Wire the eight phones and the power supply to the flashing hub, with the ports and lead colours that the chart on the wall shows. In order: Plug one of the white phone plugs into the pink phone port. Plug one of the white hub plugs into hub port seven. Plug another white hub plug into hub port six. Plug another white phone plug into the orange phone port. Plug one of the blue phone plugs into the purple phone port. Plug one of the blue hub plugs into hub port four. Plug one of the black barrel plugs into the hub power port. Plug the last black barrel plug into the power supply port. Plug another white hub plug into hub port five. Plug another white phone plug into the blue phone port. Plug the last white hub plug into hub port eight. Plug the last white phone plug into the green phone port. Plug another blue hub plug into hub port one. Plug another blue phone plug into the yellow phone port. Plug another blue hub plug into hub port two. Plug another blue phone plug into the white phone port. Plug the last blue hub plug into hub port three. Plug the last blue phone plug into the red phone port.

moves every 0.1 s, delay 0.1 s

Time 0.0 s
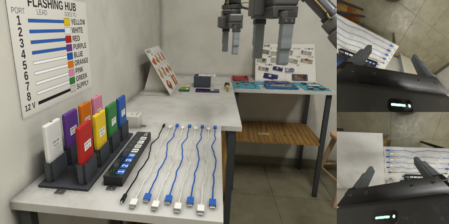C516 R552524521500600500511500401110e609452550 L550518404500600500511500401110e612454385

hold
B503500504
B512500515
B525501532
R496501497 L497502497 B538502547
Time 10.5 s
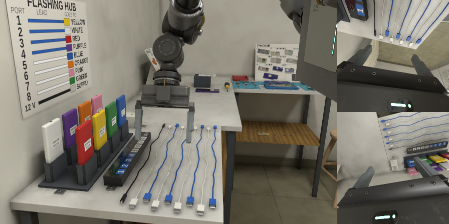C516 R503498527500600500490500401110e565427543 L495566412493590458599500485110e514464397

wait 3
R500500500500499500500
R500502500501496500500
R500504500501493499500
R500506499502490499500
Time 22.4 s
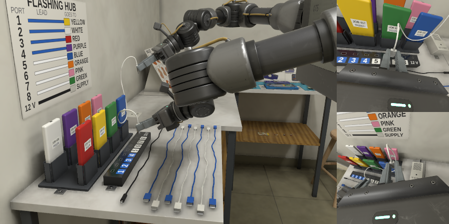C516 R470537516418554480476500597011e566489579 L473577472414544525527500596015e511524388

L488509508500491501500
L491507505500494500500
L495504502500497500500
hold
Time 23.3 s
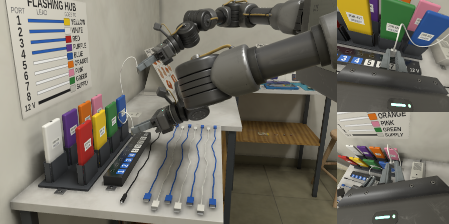C516 R470537515418553480476500597011e566489579 L469582476410541514515500599015e516528399

L500508505
L500509503
L500509501
L500508500
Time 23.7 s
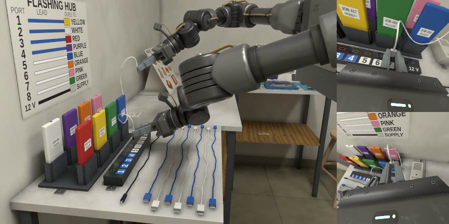C516 R470537516418553480476500597011e566489579 L469585478409539514515500599015e518528403

L500508500
L500508500
L500510500
L500512500
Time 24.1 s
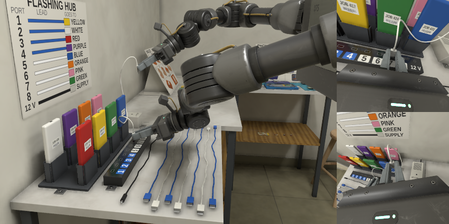C516 R470537515418553480476500597011e566489579 L469587478409538514515499599015e518529404

R499501501 L500513500
L500512500
hold
L500506500
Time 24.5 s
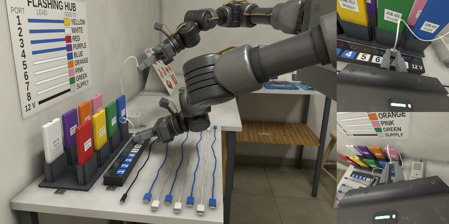C516 R470537515418553480476500597011e566489579 L469589478408537514515499599015e519529405

L500503500
hold
hold
hold
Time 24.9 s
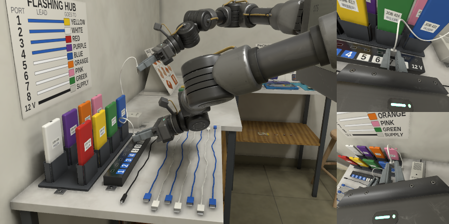C516 R470537516418553480476500597011e566489579 L469589478409538514515499599015e519529405

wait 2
L500501500
L500499500
L500498500
hold
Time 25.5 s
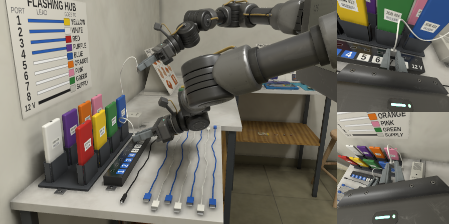C516 R470537516418553480476500597011e566489579 L469589478409539514515500599015e519529404

hold
L500499500500500501510
hold
hold
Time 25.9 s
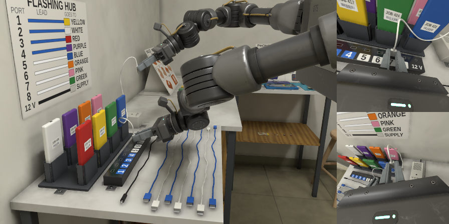C516 R470537516418553480476500597011e566489579 L469589478409540514515500599015e519529404

hold
L500501500
hold
hold
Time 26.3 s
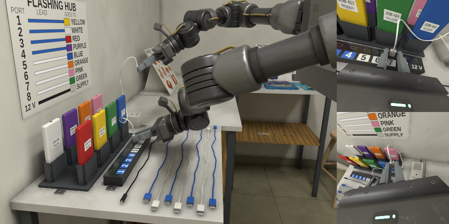C516 R470537516418553480476500597011e566489579 L469589478409539514515500599025e519529405

hold
L504498499
L508495498
L514492496500501499500
L518491494499502499500
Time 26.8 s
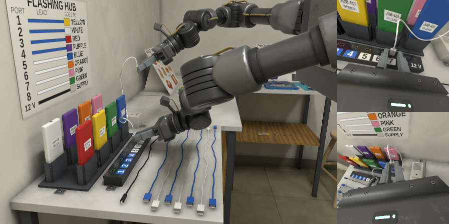C516 R470537516418553480476500597011e566489579 L471588478409539514515500599025e518529404

R496500499500501501500e497498498 L520490489499504497500
R490502499500503502500e491498495 L518491483498507496500
R479504498500505503500 L513492477498512493500
R469506498500507504500 L507496472497515492500
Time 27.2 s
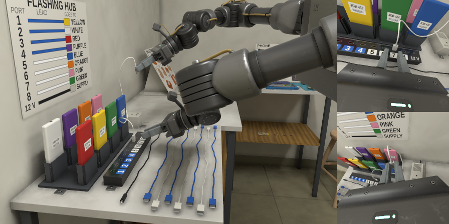C516 R468537516417552481478500598011e565489578 L478584473412543520522501598025e516531396

R459509497499509506500 L503498469497517491500
R454511496499512507500 L502499468496518490500
R455512493500513507500 L503498469495518490500
R460512490500513505500 L503498469494517489500
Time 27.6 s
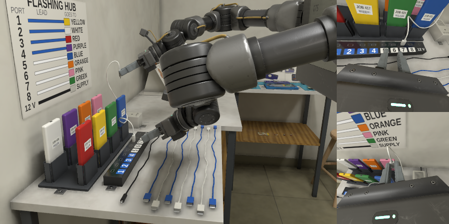C516 R452541514412546492491500600011e554493572 L480583462424554536544501590025e509522378

R467512487500512503500 L503498469492516489500
R473512485500512502500 L503498469490516489500
R479511485500511501500 L504497470489516490500
R483510487500509501500 L504497470489515490500
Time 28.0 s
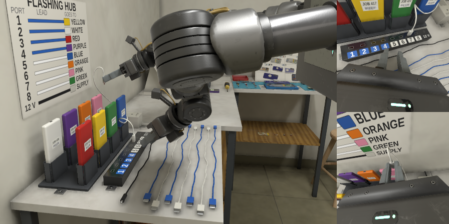C516 R439546509410543506507500600011e541498559 L482582450441568544562503578025e505510362

R488507490500507500500 L504497470488515490500
R492505493500505500500 L504497470488515490500
L504497470488515490500
R499501499 L503497469488515490500
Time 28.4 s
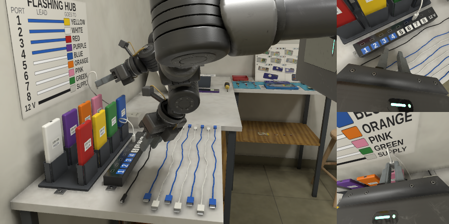C516 R435549506411543514515500599011e535501550 L483581439459581543577505564025e506500352

L503496469488515490500
L504496469488514490500
L504496472490513491500
L503497476491511492500
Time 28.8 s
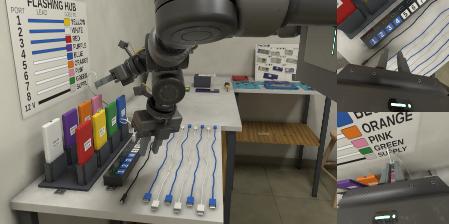C516 R435549506411542514516500599011e534502549 L485580427478591536588503547025e507492346

L502498482493508494500e501486499
Re499496499 L501498488495506496500
hold
L500499498
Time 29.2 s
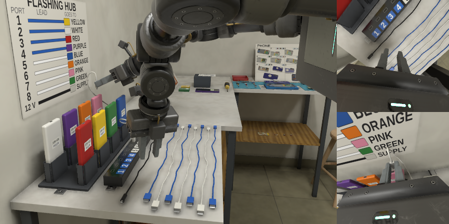C516 R435549506411542514515500599011e534501549 L485579420488595530593500537025e507487345

L500500499
hold
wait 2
R500502498
R499505495500500499500
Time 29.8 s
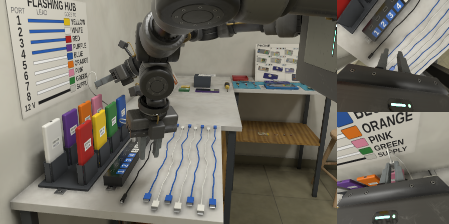C516 R435549506411542514515500599011e534501549 L485579420488595530593500537025e507487345

R499508494
R499509495
R500509497
R500508499
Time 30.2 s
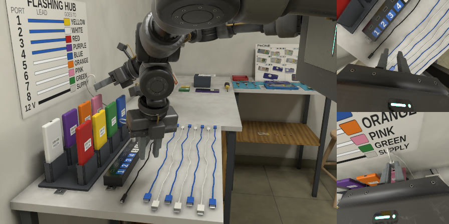C516 R434551504411543514516500599011e533502547 L485579420488595530593500537025e507487345

R500508500
R500508500
R500508500
R500510500
